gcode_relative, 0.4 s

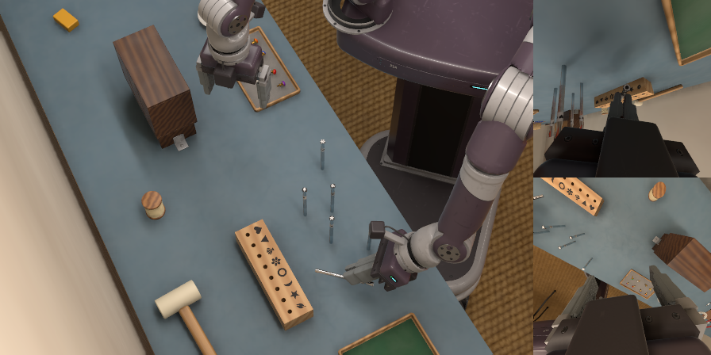R 298 -347 274, 0 0 -100, 0 -100 0, 94. L 493 -70 73, 21 -68 -70, 96 1 28, 6. Camera 1078 36 1546, -44 -19 -88, -31 95 -5

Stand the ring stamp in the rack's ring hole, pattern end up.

T2 G91 G1 X5.5 Y-20.1 Z21.8 A10.9 B-18.8 C-24.7 S0.3
